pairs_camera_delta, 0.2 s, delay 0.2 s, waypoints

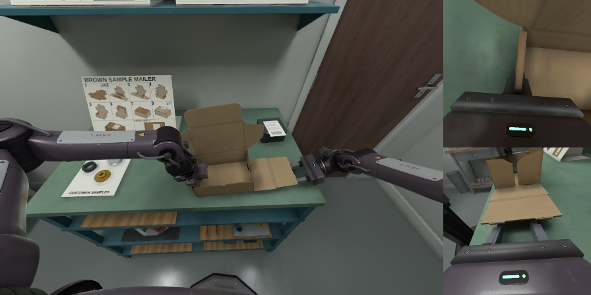R 265 116 655, -91 31 26, -5 -72 69, 55. L -95 124 649, 11 38 92, 99 -14 -7, 9. Base. Head 6 46. Camera 577, 0 -69 -72

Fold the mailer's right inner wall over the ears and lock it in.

R: position x=-10 y=-14 z=-14 | L: position x=+0 y=+0 z=+0 rotation rx=+0.2 ry=-0.2 rz=+0.2 grip=-9 | base forward=+0 left=-1 turn_left=+0.0
